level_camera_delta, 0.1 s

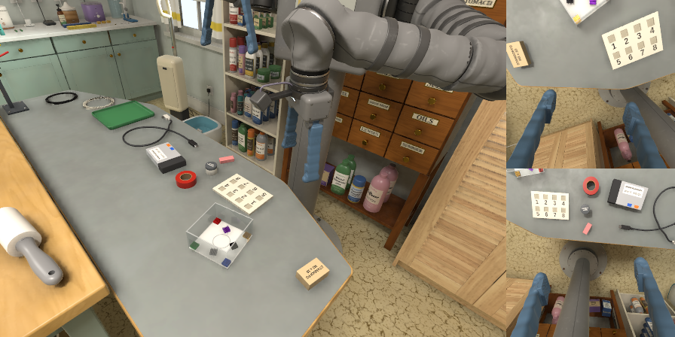R -56 163 735, 0 100 0, -87 0 49, 124. L 107 325 481, 5 99 10, -28 -8 96, 100. Camera 495, 2 60 80, 100 -3 0

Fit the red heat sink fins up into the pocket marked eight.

R500500500500500500500 L469515502502521500500
